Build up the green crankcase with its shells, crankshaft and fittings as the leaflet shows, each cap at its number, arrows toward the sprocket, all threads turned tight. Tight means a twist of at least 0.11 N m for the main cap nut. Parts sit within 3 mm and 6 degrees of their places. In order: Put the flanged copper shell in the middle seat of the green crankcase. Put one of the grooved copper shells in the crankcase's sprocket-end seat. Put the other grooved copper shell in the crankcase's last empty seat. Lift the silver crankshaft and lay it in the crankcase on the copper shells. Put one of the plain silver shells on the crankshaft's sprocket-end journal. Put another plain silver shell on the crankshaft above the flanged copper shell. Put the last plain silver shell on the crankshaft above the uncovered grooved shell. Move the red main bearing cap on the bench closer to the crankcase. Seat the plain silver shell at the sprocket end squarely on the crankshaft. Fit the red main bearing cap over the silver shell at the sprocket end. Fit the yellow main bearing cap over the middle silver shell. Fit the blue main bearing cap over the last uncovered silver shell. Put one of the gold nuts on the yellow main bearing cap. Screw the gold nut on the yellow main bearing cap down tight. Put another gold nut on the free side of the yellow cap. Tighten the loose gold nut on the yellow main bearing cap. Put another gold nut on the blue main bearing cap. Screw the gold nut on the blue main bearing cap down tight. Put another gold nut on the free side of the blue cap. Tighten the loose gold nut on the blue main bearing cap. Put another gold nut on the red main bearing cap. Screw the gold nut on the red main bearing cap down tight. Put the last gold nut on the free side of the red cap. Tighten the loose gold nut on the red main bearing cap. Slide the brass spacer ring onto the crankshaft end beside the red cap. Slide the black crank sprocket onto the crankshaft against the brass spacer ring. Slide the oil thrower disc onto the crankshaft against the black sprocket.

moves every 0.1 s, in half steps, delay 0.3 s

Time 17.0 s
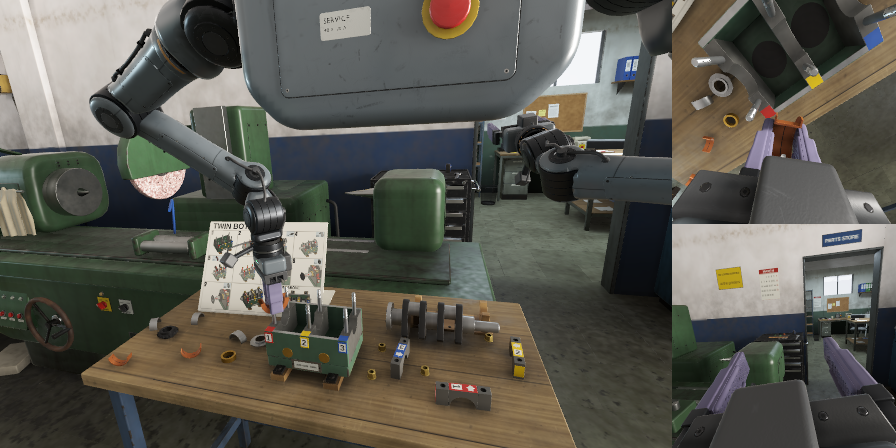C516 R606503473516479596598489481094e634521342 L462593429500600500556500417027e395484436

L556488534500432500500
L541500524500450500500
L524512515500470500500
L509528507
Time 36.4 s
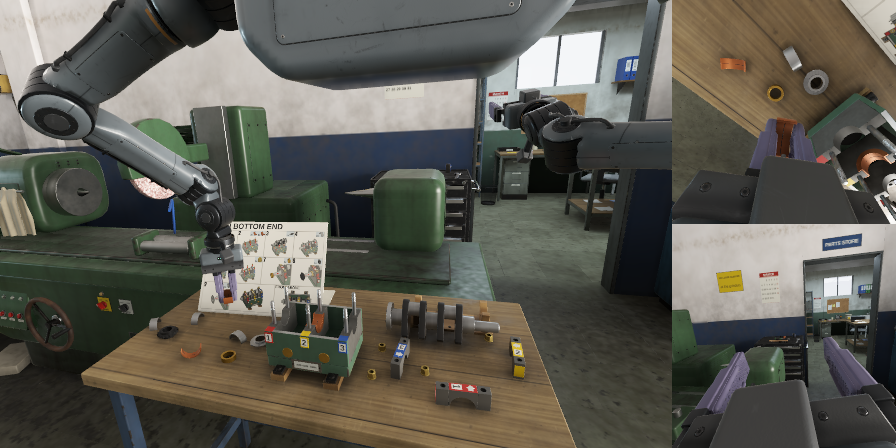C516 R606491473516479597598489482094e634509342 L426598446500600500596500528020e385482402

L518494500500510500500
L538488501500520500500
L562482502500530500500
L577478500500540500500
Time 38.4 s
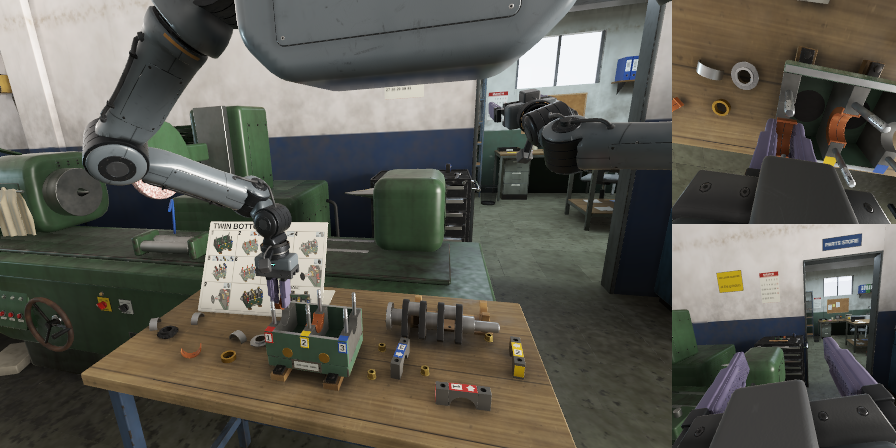C516 R606491473516479596598489482094e634509342 L458603446500600500596501471020e400503407

L500538502
L500536500
L500532500
L500518500
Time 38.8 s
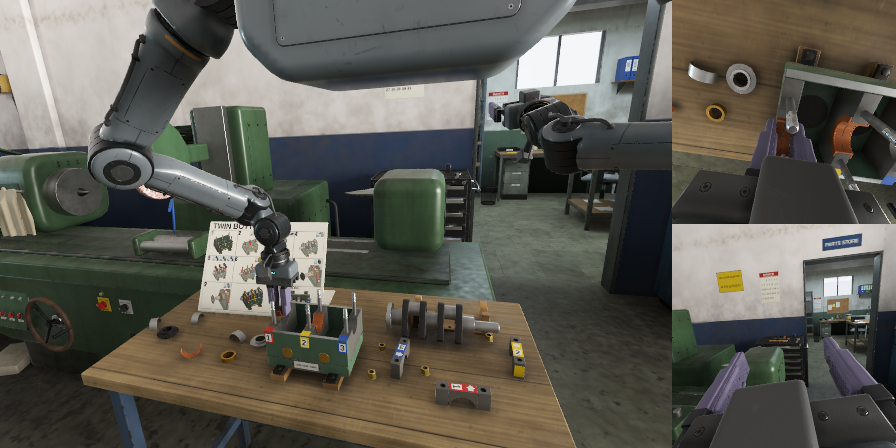C516 R606491473516479596598489482094e634509342 L458610447501600499596499471020e402505406

L500506500
hold
hold
L500500498500498500514
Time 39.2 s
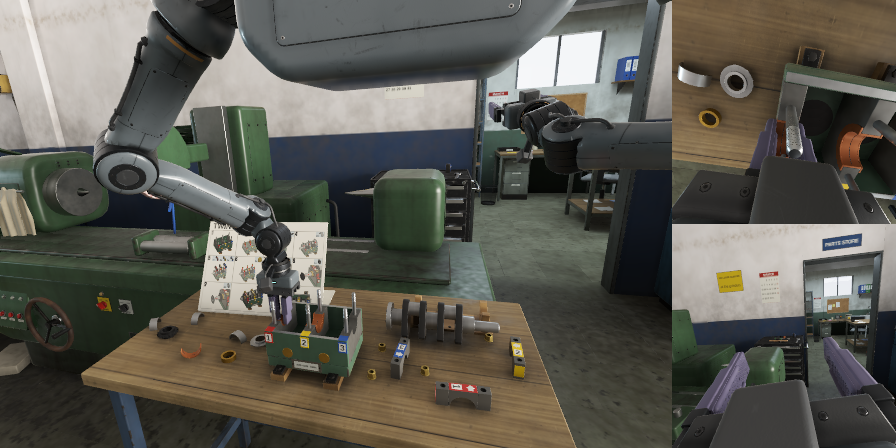C516 R606491473516479596598489482094e634509342 L458615447501600500596499470020e404507406

L500496498
L500494498500500500500
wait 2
L500496500
L500480500
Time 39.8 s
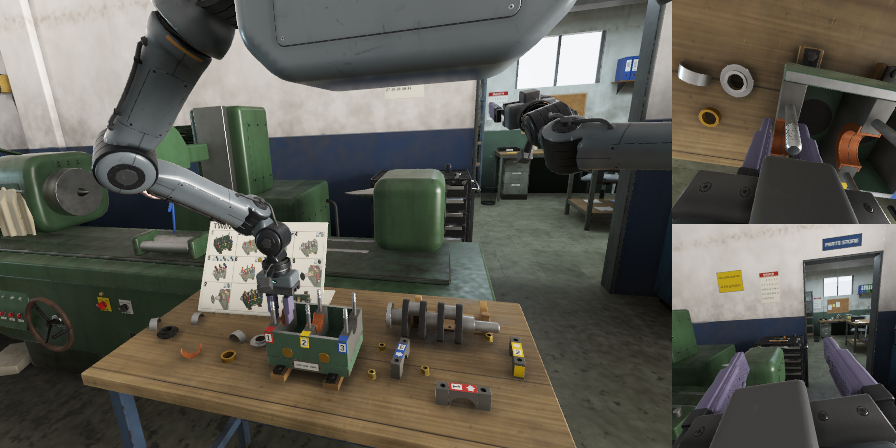C516 R606491473516479596598489482094e634509342 L458614447501600500596499471034e404506406

L498460500
L492448501500504500500
L480446501500508500500
L449456501500520500500
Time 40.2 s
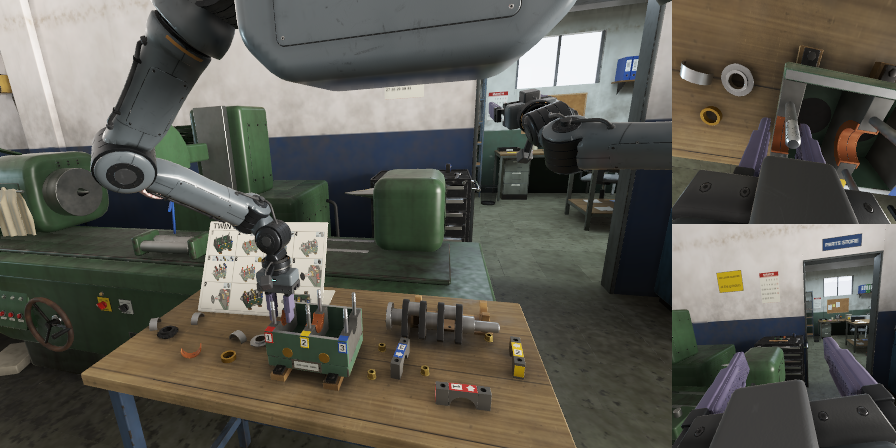C516 R606490473516479596598489482094e634509342 L458611446501600500596499471034e402505406

L421470502500534500500
L403484501500542500500
L397496503500544500500
L395504502500544500500
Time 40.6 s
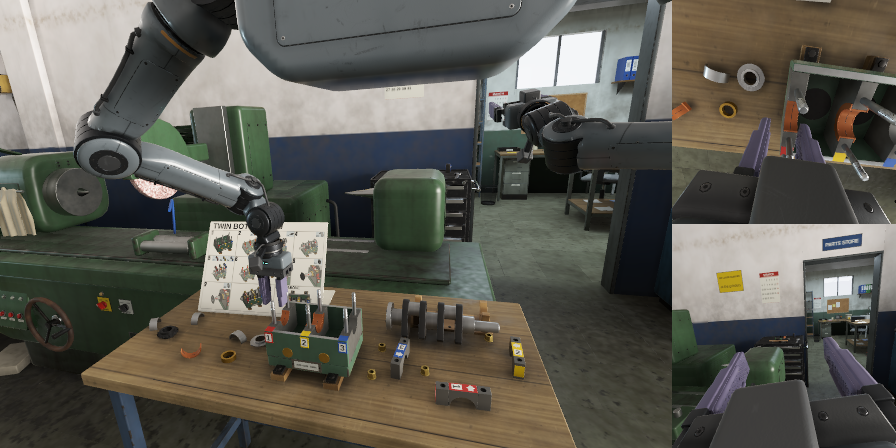C516 R606490473516479596598489482094e634509342 L452601447500600500593500463034e396498407

L395510502500544500500
L397518503500544500500
L399528503500544502500
L405542502500542502500
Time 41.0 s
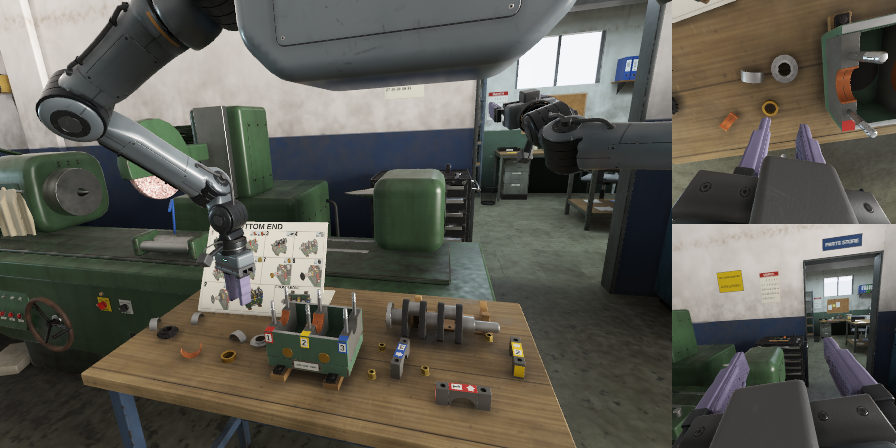C516 R606491473516479597598489482094e634509342 L430600447500600500576500435034e386481408

L413556501500538500500
L433572501500528500500
L451580502500520500500
L474572501500512500500
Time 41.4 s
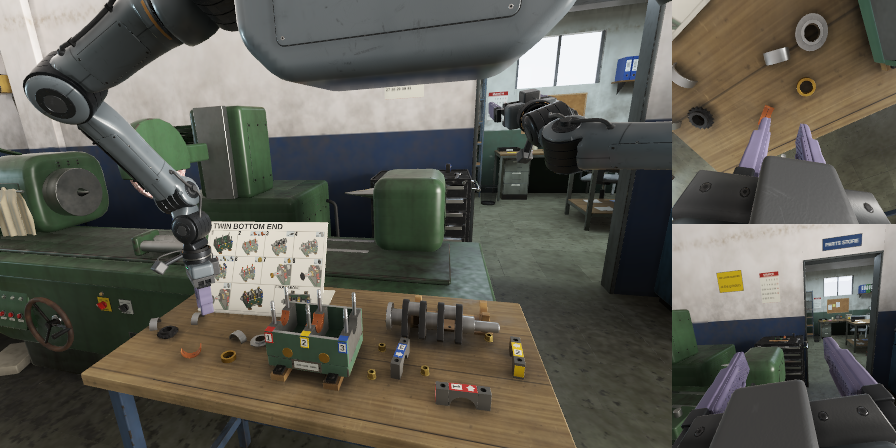C516 R606490473516479596598489482094e634509342 L407606448500600500550500414034e384476409

L488552500
L498526500502502502500
hold
hold
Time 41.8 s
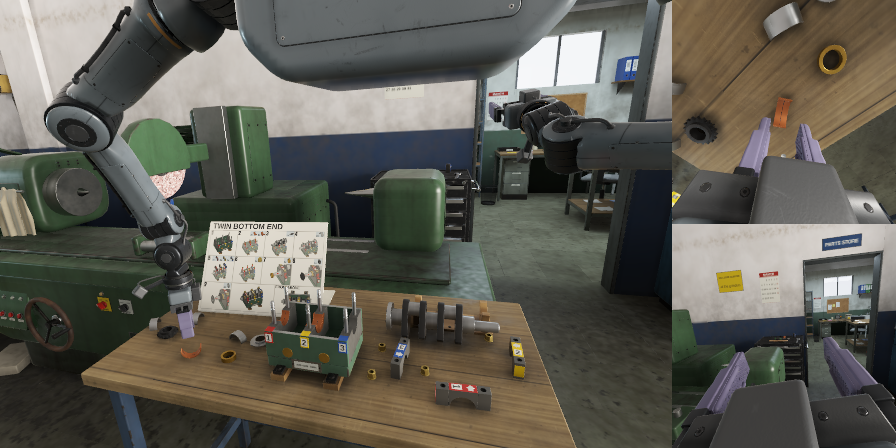C516 R606491473516479596598489481094e634509342 L396623448501600500535499406034e390489408

L498500500
L500504500500500500508
L500516500
L498528502
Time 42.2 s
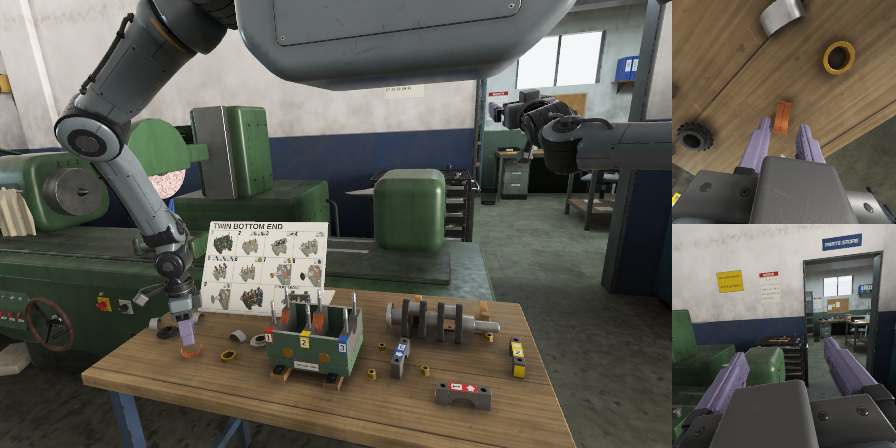C516 R606491473516479596598489482094e634509342 L396626448500600500534500406034e392492408

L500536502
L500538502
L500534500
L500528500
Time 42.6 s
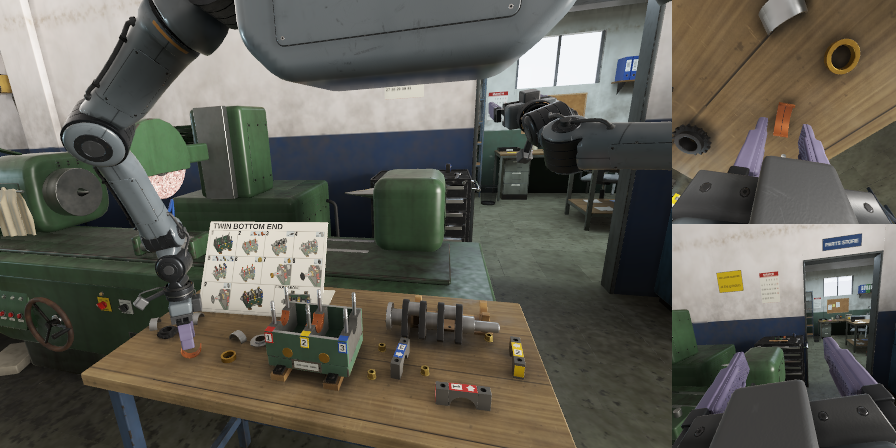C516 R606491473516479596598489482094e634509342 L396630448500600500534500406042e396497409

L500516500
hold
hold
hold
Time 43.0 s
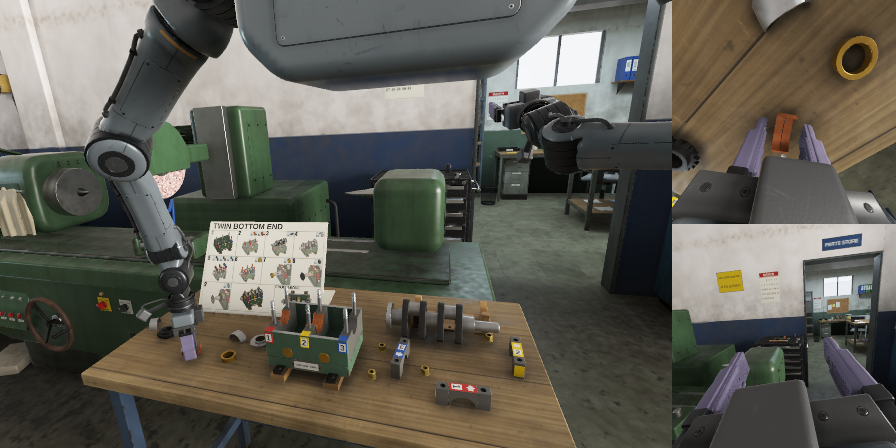C516 R606491473516479596598489481094e634509342 L396637448500600500534500406042e401502410

hold
L500500500500500500460
L500500500498500500460
L500500500498500500460
L500500500
L500500500500500500474
L500500500
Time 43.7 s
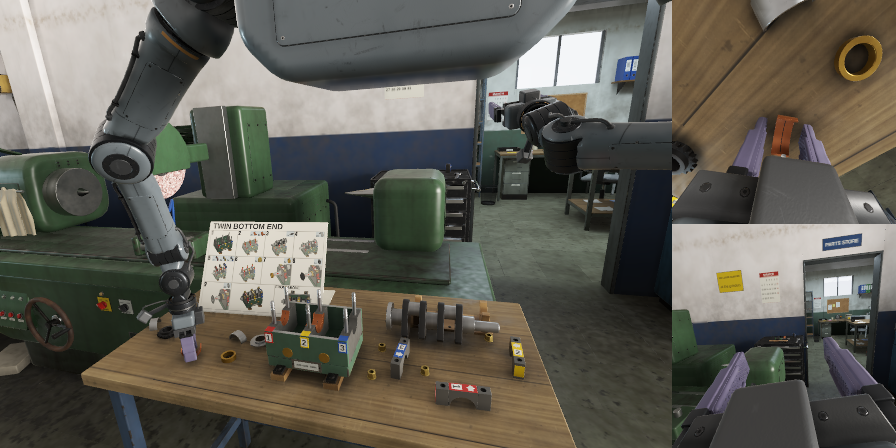C516 R606491473516479596598489482094e634509342 L396638448500600500534500406034e402503411

L500488500
L500470500
L502444500500502500500
L510418501500506500500
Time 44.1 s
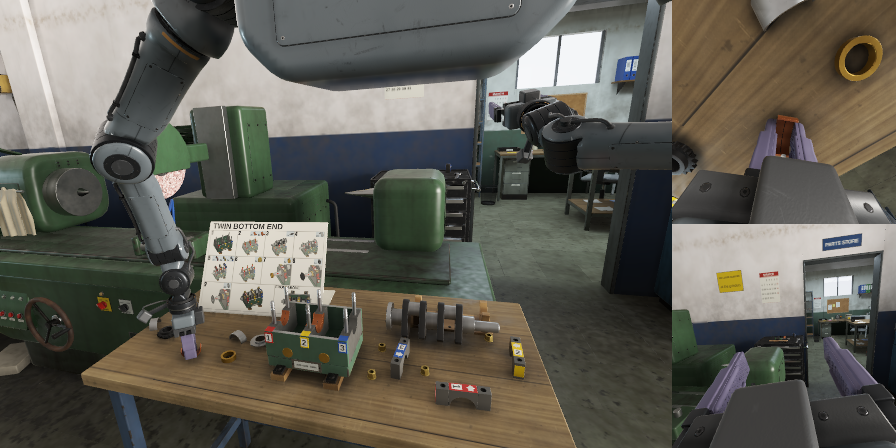C516 R606491473516479596598489482094e634509342 L396638448500600500534500406021e402503411

L520406499500512498500
L535406496500520498500
L551412495500530498500
L566422492498538500500
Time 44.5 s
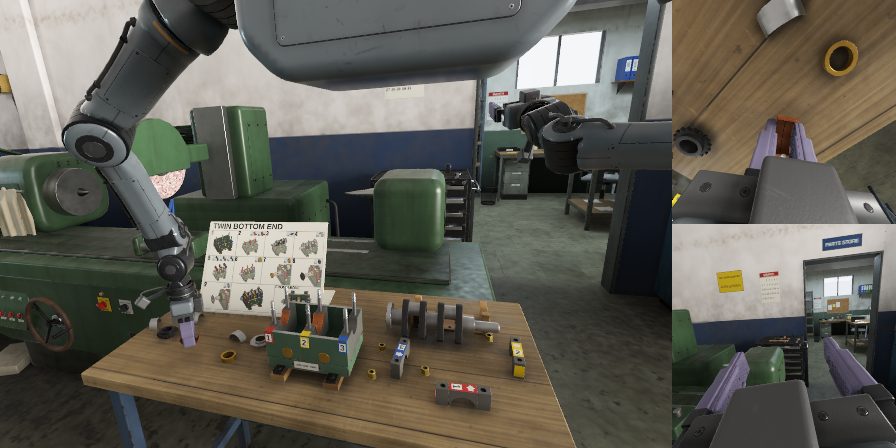C516 R606491473516479597598489482094e634509342 L397623448499600500531500405021e389487408

L576434490498544500500
L586444487498550498500
L592454488498556498500
L596464488500558500500
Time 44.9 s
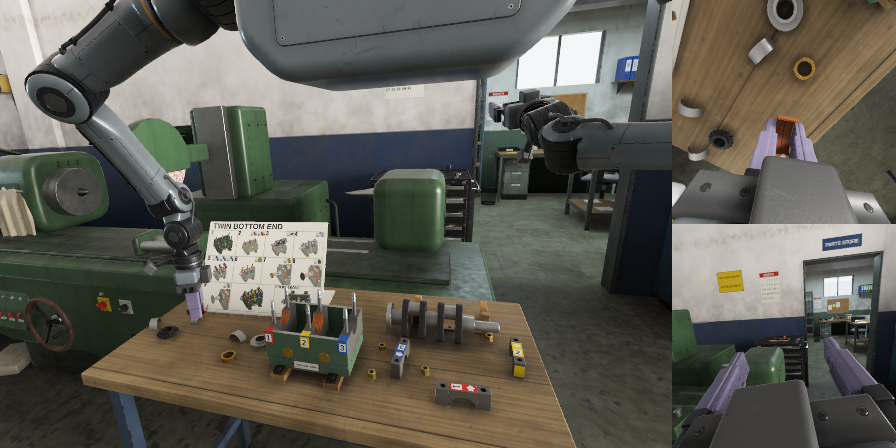C516 R606491473516479596598489482094e634509342 L409604447499600500507500400021e383471412

L599474487500560500500
L601482485498560500500
L603486487498560500500
L603490487500560500500
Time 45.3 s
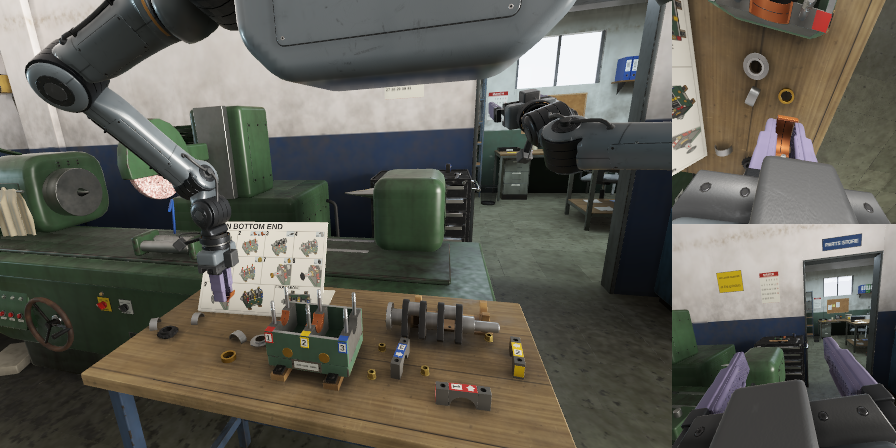C516 R606491473516479596598489482094e634509342 L427595444500600500470500405021e384471413

L603494487500562500500
L603496485498562500500
L603496485498562500500
L603496487500560500500
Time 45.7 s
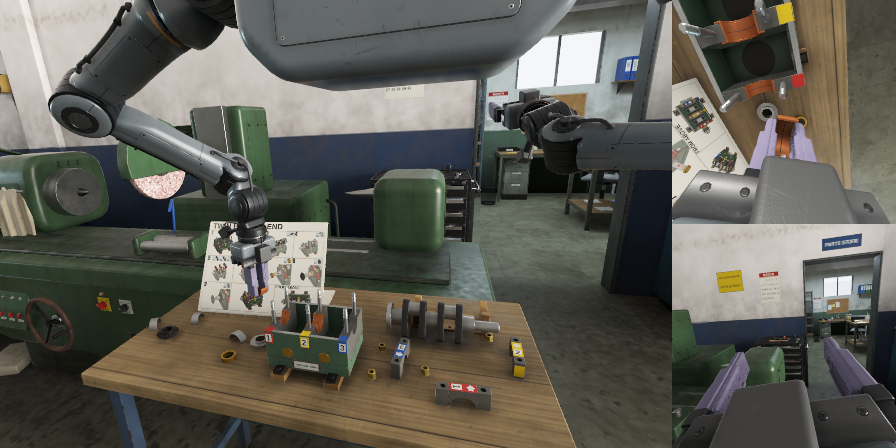C516 R606490473516479596598489481094e634509342 L449591441500600500430500428021e389483414

L603498487500560500500
L603498485498562500500e583550547
L603500485498560498500e584528567
L596504488500556498500e587512576
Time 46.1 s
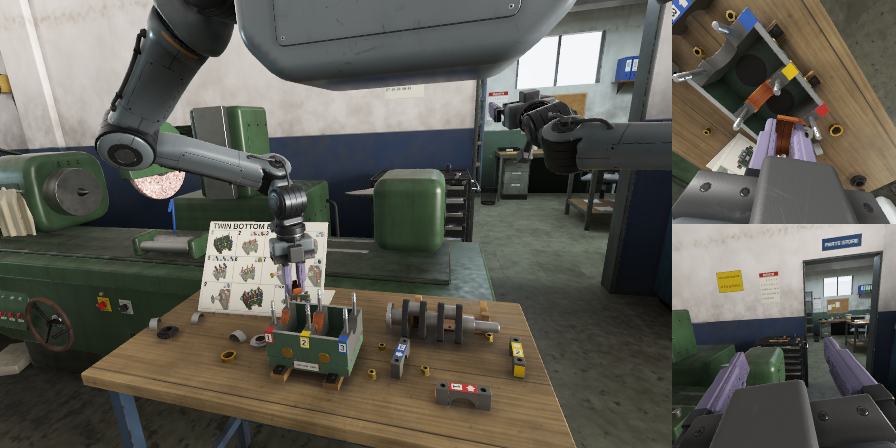C516 R606491473516479596598489481094e634509342 L472590438500600500405500469021e402500419

L574510489500546500500e575504562
L545516494500528500500e548500536
L521526497498512500500
L506540499
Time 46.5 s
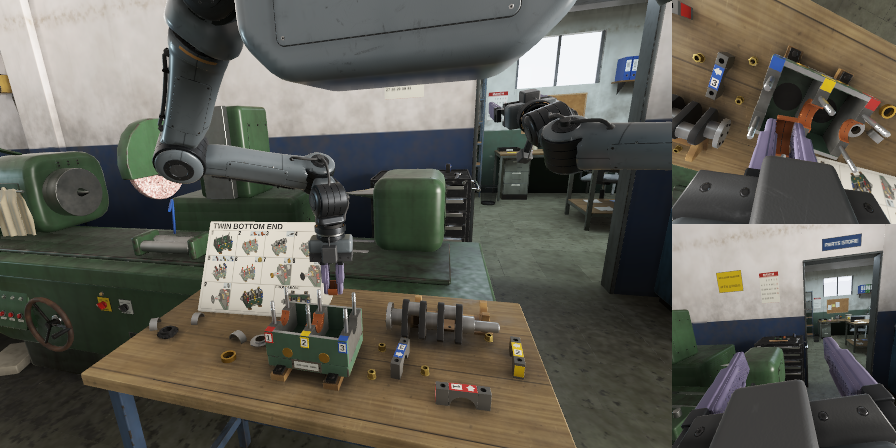C516 R606491473516479596598489481094e634509342 L495591435500600500401500515021e421507432

L500546498
L498542500
L498530500
hold
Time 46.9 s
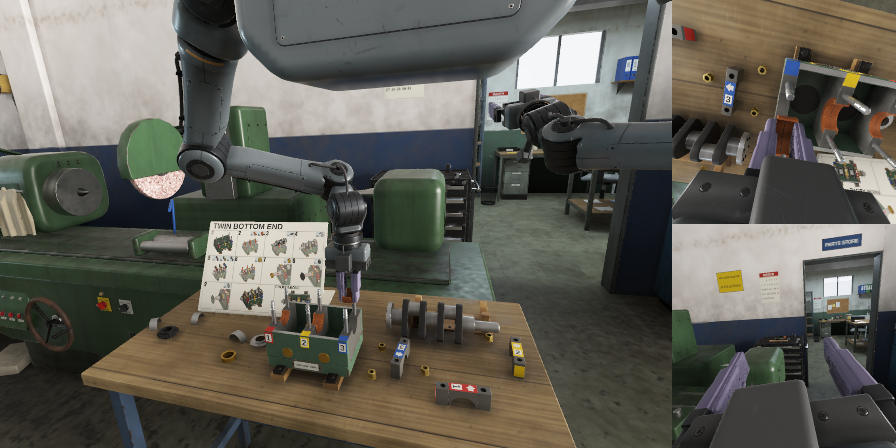C516 R606491473516479596598489482094e634509342 L501598434500600499404500528021e428509435

L500502500
hold
hold
L502510498502502500500
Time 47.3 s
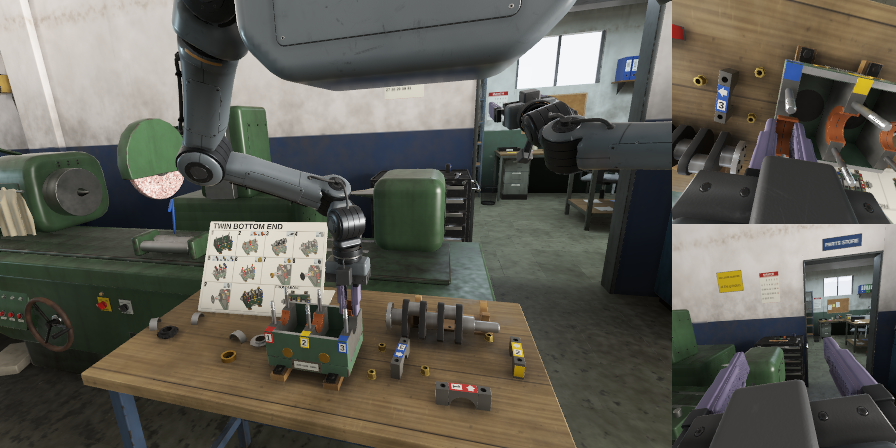C516 R606491473516479596598489482094e634509342 L501603434500600499404500528021e428509435

L503520496502504500500
L503526496
L500530500
L500530500
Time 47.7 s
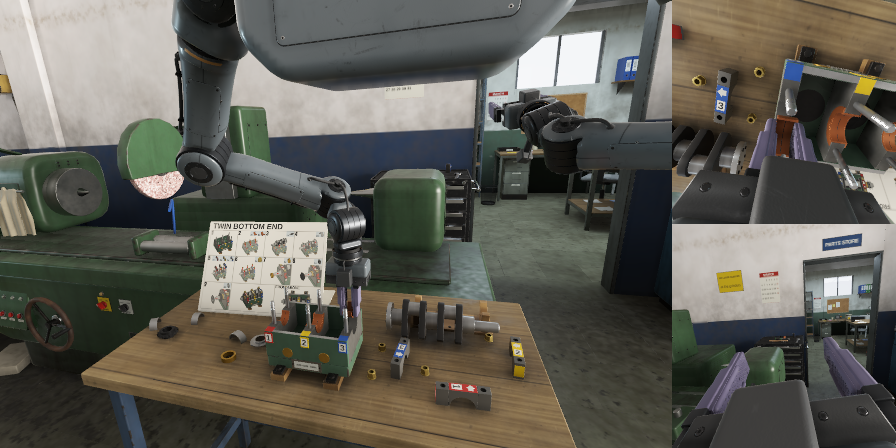C516 R606491473516479596598489482094e634509342 L501606434500600500404500530021e429510434

L500530498
L500528500
L500522500
L500512500
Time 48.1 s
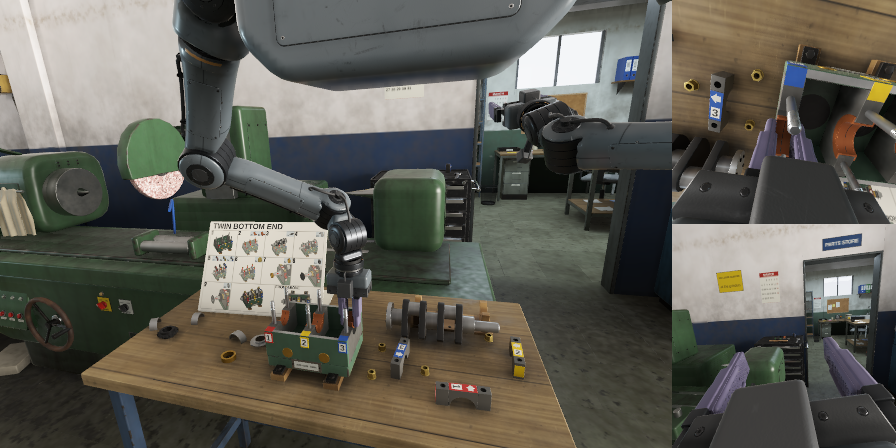C516 R606491473516479596598489482094e634509342 L501612433500600500405500530021e430511433

hold
hold
L498502498500500500513
L498498498
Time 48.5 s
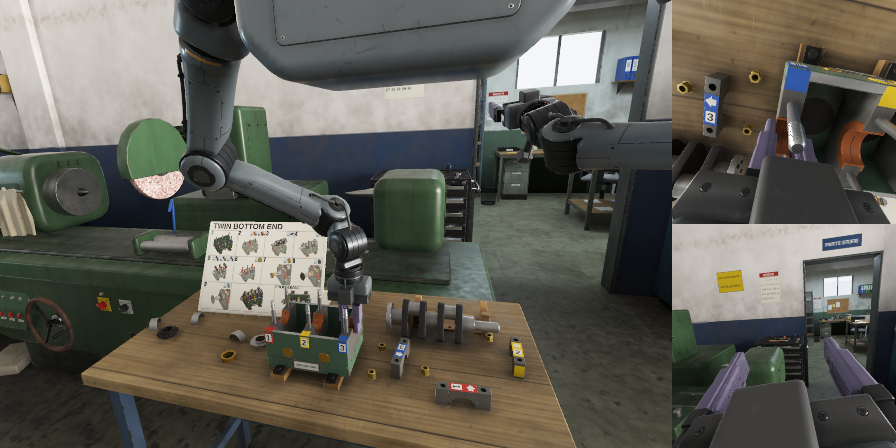C516 R606491473516479596598489482094e634509342 L501615434500600501405500530021e431512433

hold
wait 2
L500496500
L500480500
L500458502
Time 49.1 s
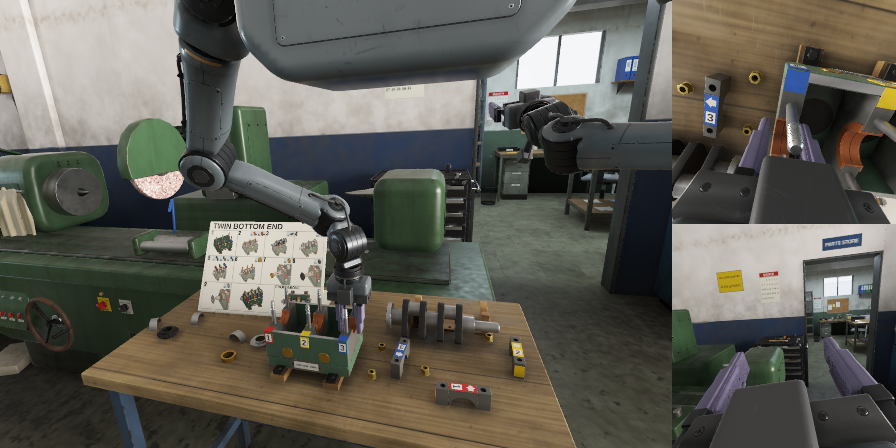C516 R606491473516479596598489482094e634509342 L501615433500600500405500530034e431512433

L503438506498500502500
L507424509496500501500
L516416520492496501500
L522412533486494500500e531468556
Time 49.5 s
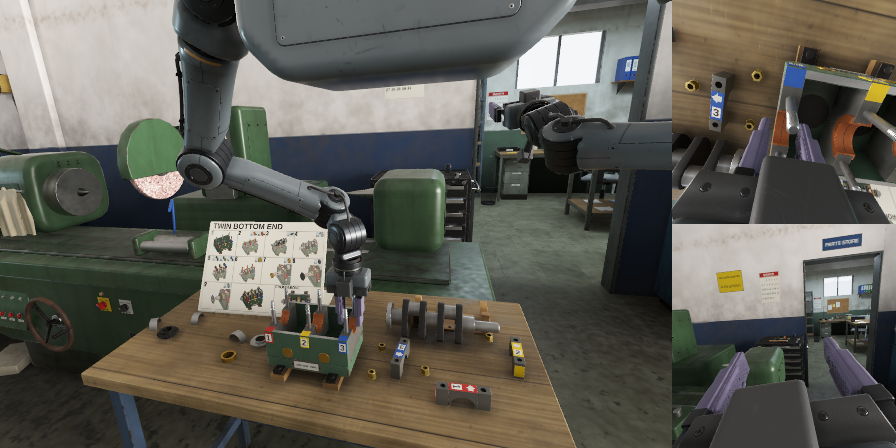C516 R606491473516479596598489482094e634509342 L501606433500600500405500530034e429510434

L532414547480492501500e545446585
L537420555475492503500e553434590
L541428560473490505500e558428582
L542432564471490504500e563424575
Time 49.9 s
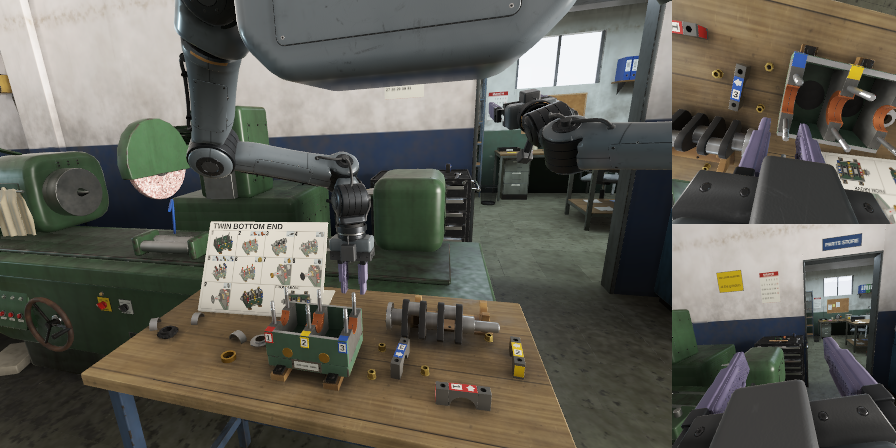C516 R606491473516479596598489482094e634509342 L506587440500600490404503526034e434503445

L548436569471490504500e570422568
L548442569469488504500e579422557
L548444569469488506500e593420546
L547446571471490506500e608418536
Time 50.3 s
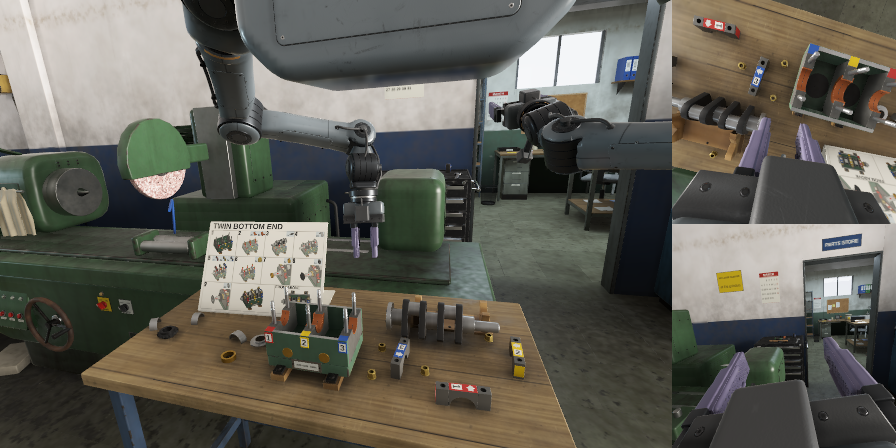C516 R606491473516479596598489481094e634509342 L514574452499596473402504519034e444491458

L544452562473492505500e618426523
L539460556475492505500e629438503
L530472546479492505500e632460481
L522486535485494504500e619486467
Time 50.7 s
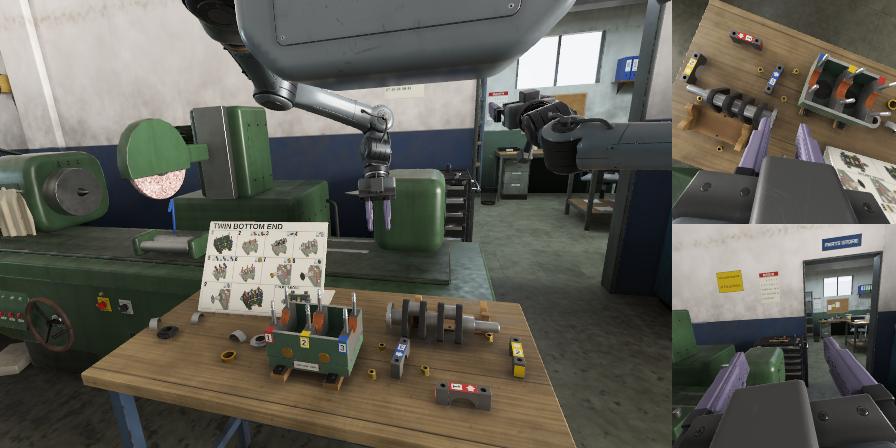C516 R606491473516479596598489481094e634509342 L524562467497587451401503511034e464473469

L515494524492496503500
L510498513
hold
L498502500500500500500
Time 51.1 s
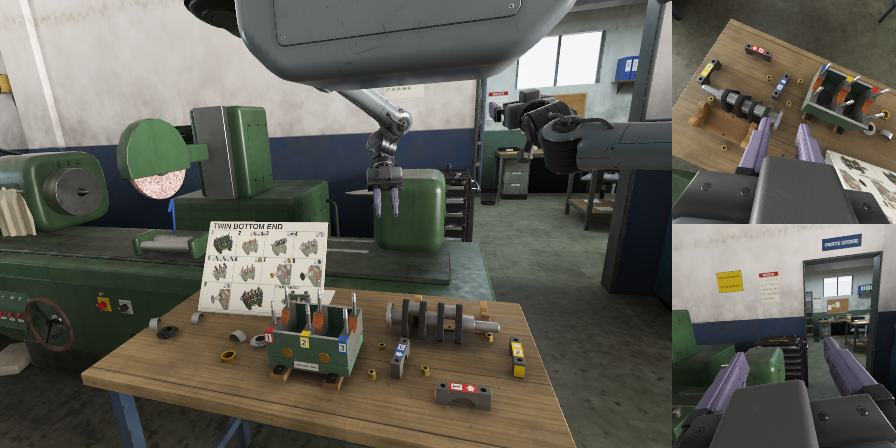C516 R606491473516479596598489481094e634509342 L530556477497579439400500505034e496465464

hold
L500500500
hold
hold
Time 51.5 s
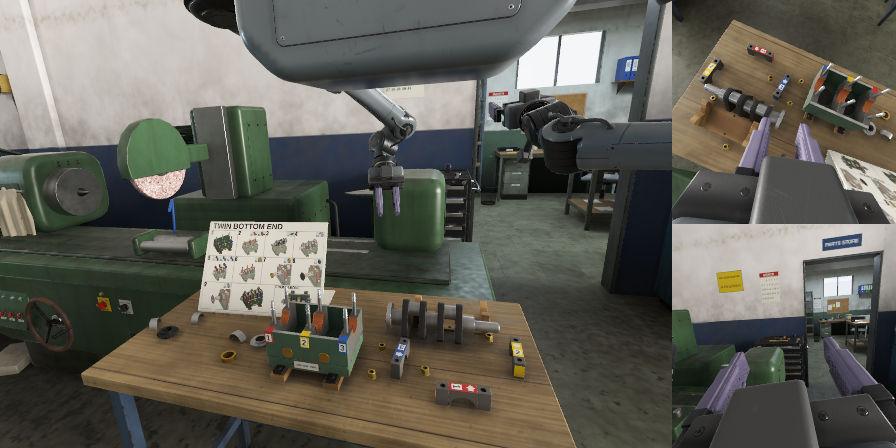C516 R606490473516479596598489482094e634509342 L531556477497579439400500505034e498465463

B500500498
B500500487
B500500469
B500500452
